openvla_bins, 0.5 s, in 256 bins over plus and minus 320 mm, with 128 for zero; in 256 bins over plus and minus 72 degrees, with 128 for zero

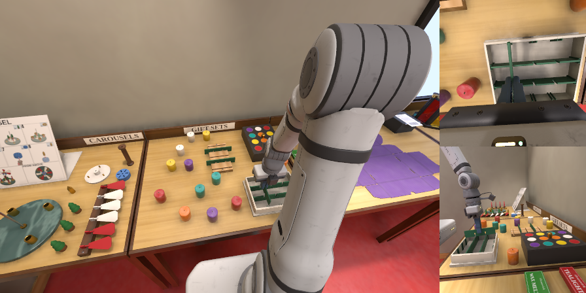R 179 156 735, -1 67 75, 99 -12 12, 3. Base. Camera 705, 0 -72 -69

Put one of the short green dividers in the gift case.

128 131 130 128 128 128 0 128 128 128
